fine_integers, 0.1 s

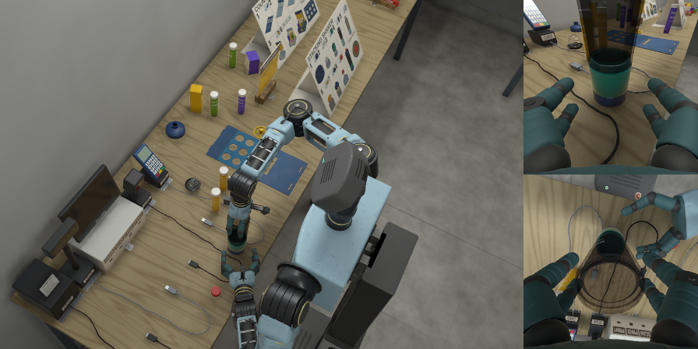R 344 -45 193, 0 0 -100, -23 97 0, 74, tips 19 -45 131, 19 45 131, -19 45 131, -19 -45 131. L 310 6 57, 55 -79 -26, -82 -57 0, 86, tips 19 51 131, 19 -51 131, -19 -51 131, -19 51 131. Base. Camera -7 694 1737, 20 -51 -84, -88 -47 7
34444,-4538,19321,3655,-31196,0,7352,1863,-4471,13089,1857,4502,13070,-1857,4515,13089,-1857,-4483,13094,31027,583,5666,18837,-9833,14485,8561,1858,5103,13109,1857,-5079,13098,-1857,-5081,13098,-1857,5089,13096,0,0,0

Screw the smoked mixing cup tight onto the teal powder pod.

34444,-4552,19319,3629,-31196,8,6569,1863,-3971,13089,1857,3902,13070,-1857,3915,13089,-1857,-3983,13094,31034,586,5649,18836,-9833,14485,8602,1858,5097,13042,1857,-5098,13076,-1857,-5098,13076,-1857,5101,13075,1,-8,-4
